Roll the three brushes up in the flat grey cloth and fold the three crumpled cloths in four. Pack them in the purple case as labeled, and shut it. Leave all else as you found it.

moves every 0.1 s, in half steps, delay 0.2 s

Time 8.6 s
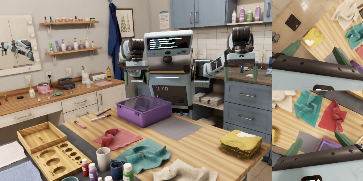C516 R501575535495598481403500525110e481549615 L621570490494597477403500525110e645551570

hold
hold
hold
hold
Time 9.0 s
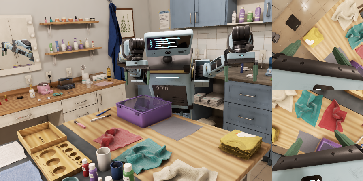C516 R501574536495598481403500525110e481549614 L621569492494597476403500525110e646551570

hold
R489504517500502500500
R475512536503502500494
R456518557504504498500
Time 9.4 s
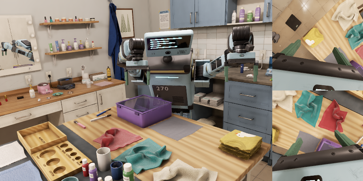C516 R501574536495598481403500525110e481549614 L621569491494597476403500525110e646551570

R445524574504506498490
R442524582504508498500
R444524583504506498486
R445526581504506498500
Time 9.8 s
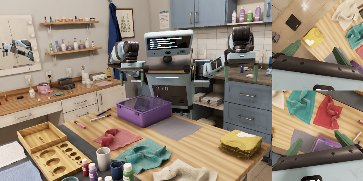C516 R492579549495598483404500529110e464550622 L621569491494597476403500525110e646551570

R445526581506508499488
R443526580506508499500e435516568
R443526580505506496496e439516572
R445526581505506496500
